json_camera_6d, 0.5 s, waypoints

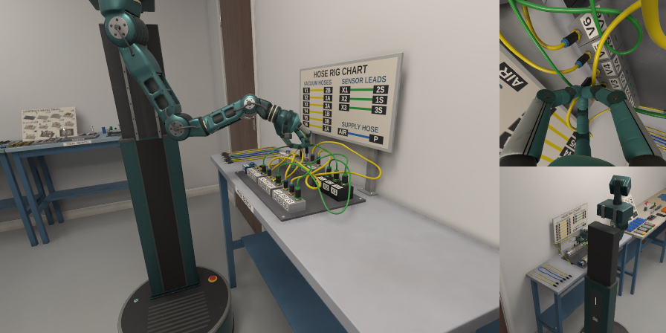R 201 -84 940, 65 58 48, -65 11 75, 1, tips 0 -10 152, 6 3 150, -9 5 152. Base. Camera 1230, -6 -95 -30
{"arm": {"position": [0.201, -0.084, 0.940], "rotation": [-0.386, 0.804, -0.453, -0.654, 0.108, 0.749], "gripper": 0.001, "thumb": [0.000, -0.010, 0.152], "index": [0.006, 0.003, 0.150], "middle": [-0.009, 0.005, 0.152]}, "base": [0.000, 0.000, 0.000]}

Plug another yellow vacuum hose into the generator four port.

{"arm": {"position": [0.201, -0.081, 0.943], "rotation": [-0.386, 0.804, -0.452, -0.654, 0.108, 0.749], "gripper": 0.000, "thumb": [0.000, -0.007, 0.150], "index": [0.003, 0.001, 0.148], "middle": [-0.003, 0.002, 0.149]}, "base": [0.000, 0.000, 0.000]}
